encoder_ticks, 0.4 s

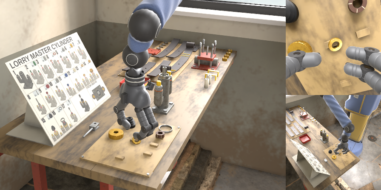R joints 102 2 -117 79 -69 14 31, 825 110 45, 2 -5 -100, -72 70 -5, 38, tips 0 -31 159, 15 29 160, -15 29 160. Torso joints 685. Base. Camera 775 1105 629, 2 -91 -41, -100 -3 2
3204,2075,716,2951,1266,2210,2404,38,0,-31,159,15,29,160,-15,29,160,685,0,0,2048

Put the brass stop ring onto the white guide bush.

3247,2014,643,2966,1280,2216,2103,37,0,-31,159,15,29,160,-15,29,160,684,0,0,2048
